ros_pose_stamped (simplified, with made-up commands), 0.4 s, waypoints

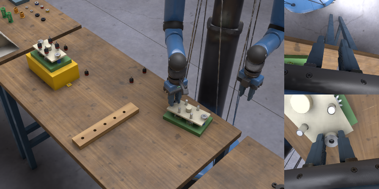R 347 -128 76, 0 0 -100, 77 -64 0, 27. L 252 170 119, 0 0 -100, 43 90 0, 30. Base. Camera 1508 114 1215, -69 -24 -68, -32 95 0
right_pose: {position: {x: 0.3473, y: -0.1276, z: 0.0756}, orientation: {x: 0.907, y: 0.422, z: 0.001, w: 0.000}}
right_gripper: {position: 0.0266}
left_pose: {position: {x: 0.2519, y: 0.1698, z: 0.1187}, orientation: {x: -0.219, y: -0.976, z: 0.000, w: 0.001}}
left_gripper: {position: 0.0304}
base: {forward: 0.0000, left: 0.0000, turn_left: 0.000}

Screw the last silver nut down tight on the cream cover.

right_pose: {position: {x: 0.3492, y: -0.1269, z: 0.0736}, orientation: {x: 0.968, y: 0.249, z: 0.001, w: 0.001}}
right_gripper: {position: 0.0416}
left_pose: {position: {x: 0.2530, y: 0.1694, z: 0.1180}, orientation: {x: -0.219, y: -0.976, z: 0.000, w: 0.002}}
base: {forward: 0.0000, left: -0.0003, turn_left: 0.000}
